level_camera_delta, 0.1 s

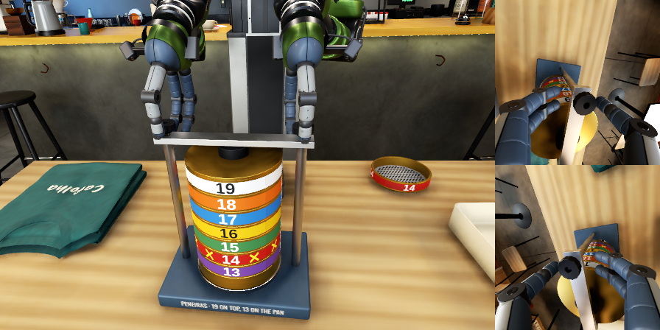R -128 187 473, -7 95 -30, 22 31 93, 52, tips 0 -35 146, 12 34 147, -12 34 147. L 75 188 446, -1 95 -31, -2 -31 -95, 51, tips 0 35 146, 12 -33 147, -12 -33 147. Base. Camera 485, -1 48 88, 100 3 0

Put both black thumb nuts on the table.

R498495496516505496490t500506500i500495500m500495500 L500495496516494501490t500496500i500505500m500505500
